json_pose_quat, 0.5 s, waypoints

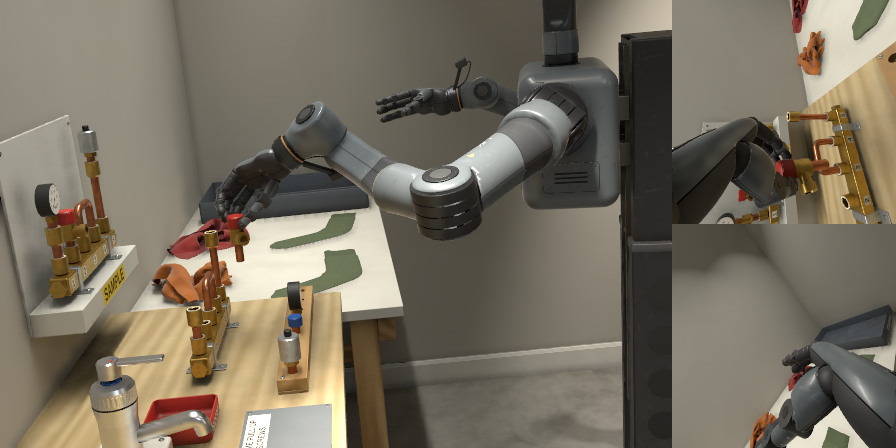R 432 -387 324, 77 60 -21, 62 -79 5, 96, tips 17 -13 122, 29 106 123, 6 107 125, -18 107 121. L 627 253 229, 42 54 -73, -80 60 -2, 23, tips 17 -28 123, 25 -67 125, 6 -67 125, -14 -61 121. Base. Camera 111 1616 579, 23 -94 -25, -97 -21 -10
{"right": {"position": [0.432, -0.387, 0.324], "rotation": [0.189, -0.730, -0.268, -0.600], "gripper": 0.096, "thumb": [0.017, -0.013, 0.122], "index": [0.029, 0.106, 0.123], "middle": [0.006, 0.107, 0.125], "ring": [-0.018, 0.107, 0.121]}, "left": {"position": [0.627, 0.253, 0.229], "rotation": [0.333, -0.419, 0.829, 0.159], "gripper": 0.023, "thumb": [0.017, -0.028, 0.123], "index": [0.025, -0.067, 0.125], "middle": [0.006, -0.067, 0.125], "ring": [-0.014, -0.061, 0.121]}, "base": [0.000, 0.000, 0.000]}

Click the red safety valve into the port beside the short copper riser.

{"left": {"position": [0.660, 0.320, 0.203], "rotation": [0.247, -0.693, 0.620, 0.272], "gripper": 0.008, "thumb": [0.019, -0.045, 0.118], "index": [0.024, -0.057, 0.121], "middle": [0.006, -0.059, 0.122]}}
